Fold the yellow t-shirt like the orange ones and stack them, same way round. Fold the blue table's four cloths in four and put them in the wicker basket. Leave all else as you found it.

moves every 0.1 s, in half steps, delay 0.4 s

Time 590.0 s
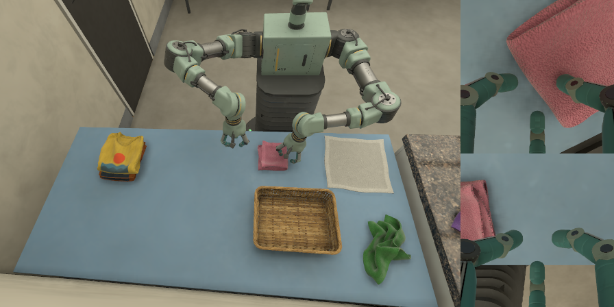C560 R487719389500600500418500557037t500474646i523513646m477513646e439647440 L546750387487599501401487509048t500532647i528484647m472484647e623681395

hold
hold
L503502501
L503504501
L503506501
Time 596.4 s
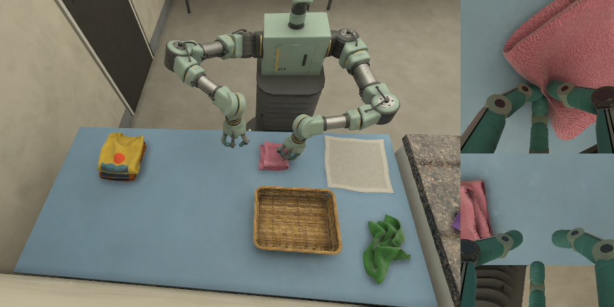C560 R487719389500600500418500557037t500474646i523513646m477513646e439647439 L546752387485599501402485509004t500520644i504501647m495500647e624683395

L484430502502500523500
L479422501502500523500
L477418500503500525500
L475416496501500521500
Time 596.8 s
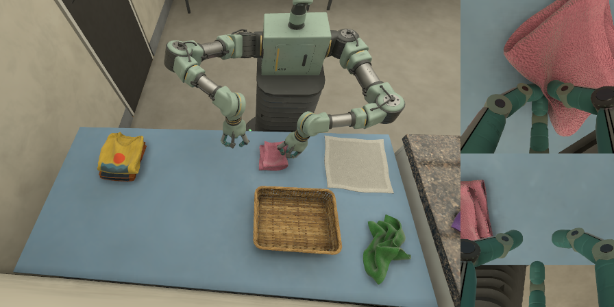C560 R487719389500600500418500557037t500474646i523513646m477513646e439647440 L545747387476597502403476509004t500520644i504501647m495501647e628683396

L474416495501500519500
L473418491501500515500
L475420490500500513500
L476424488502500510500
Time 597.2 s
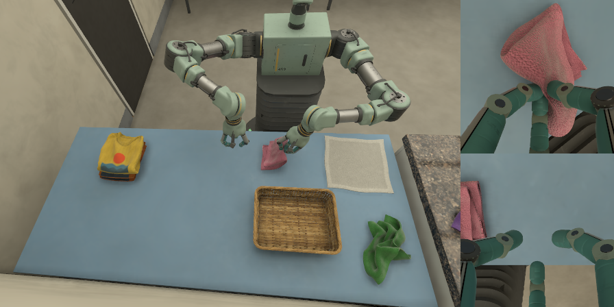C560 R487719389500600500418500557037t500474646i523513646m477513646e439647440 L541735387464593503407464509004t500520644i504502647m495501647e632681397

L477430485501500508500
L482438485500500506500
L484450487500500506500
L491466493
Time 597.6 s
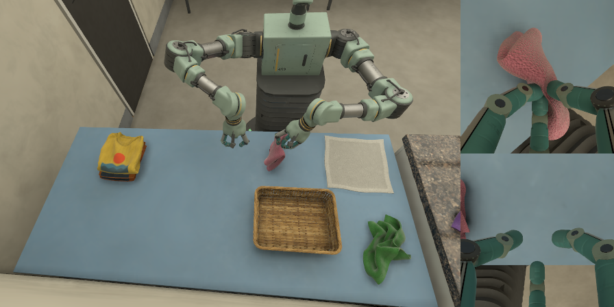C560 R487719389500600500418500557037t500474646i523513646m477513646e439647440 L537722386457590504410457508004t500520644i504502647m495501647e631677397

hold
L500492500
hold
hold
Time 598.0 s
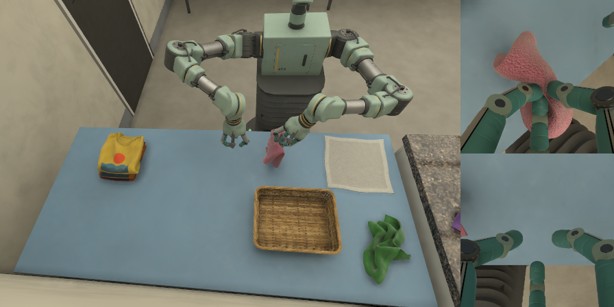C560 R487719389500600500418500557037t500474646i523513646m477513646e439647440 L534714383454589504412454508004t500520644i504502647m495501647e629672397

hold
hold
hold
hold
